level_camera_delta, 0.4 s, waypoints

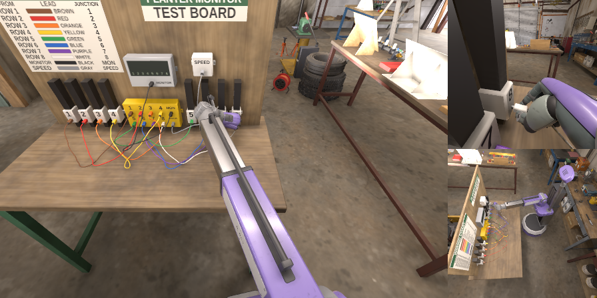R 55 591 845, 15 79 60, 99 -8 -13, 0, tips 14 42 121, 15 65 123, 7 33 71, -8 28 64, -17 31 56. Base. Camera 1523, 0 67 74, 100 0 0

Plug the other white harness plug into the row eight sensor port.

R500500510502504513500t507532481i507466486m500500500r500500499l501500502 B500500500
